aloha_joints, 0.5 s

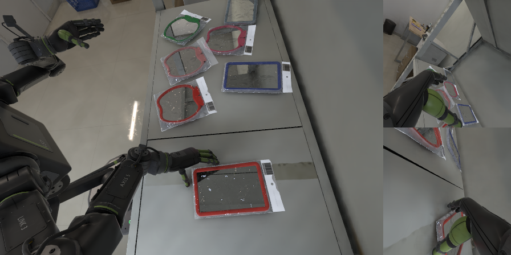R joints -27 117 -4 132 28 -63 77, 389 -444 15, 0 -53 -85, 100 -5 4, 96, tips 15 -12 123, 21 106 124, 4 106 125, -13 107 122, -28 104 102. L joints 57 35 -38 142 20 -91 134, 462 75 291, 59 -78 -20, -79 -61 3, 96, tips 15 12 123, 21 -106 124, 4 -106 125, -13 -107 122, -28 -104 102. Torso joints 282. Camera 344 -623 648, 20 44 -88, 69 -70 -19
[0.999, 0.605, -0.657, 2.486, 0.356, -1.593, 2.332, 1.00, 0.015, 0.012, 0.123, 0.021, -0.106, 0.124, 0.004, -0.106, 0.125, -0.013, -0.107, 0.122, -0.028, -0.104, 0.102, -0.473, 2.035, -0.071, 2.309, 0.492, -1.092, 1.338, 1.00, 0.015, -0.012, 0.123, 0.021, 0.106, 0.124, 0.004, 0.106, 0.125, -0.013, 0.107, 0.122, -0.028, 0.104, 0.102, 0.282]

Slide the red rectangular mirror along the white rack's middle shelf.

[0.999, 0.604, -0.657, 2.486, 0.356, -1.593, 2.332, 1.00, 0.015, 0.012, 0.123, 0.021, -0.106, 0.124, 0.004, -0.106, 0.125, -0.013, -0.107, 0.122, -0.028, -0.104, 0.102, -0.451, 2.024, -0.102, 2.290, 0.479, -1.060, 1.320, 1.00, 0.015, -0.012, 0.123, 0.021, 0.106, 0.124, 0.004, 0.106, 0.125, -0.013, 0.107, 0.122, -0.028, 0.104, 0.102, 0.282]
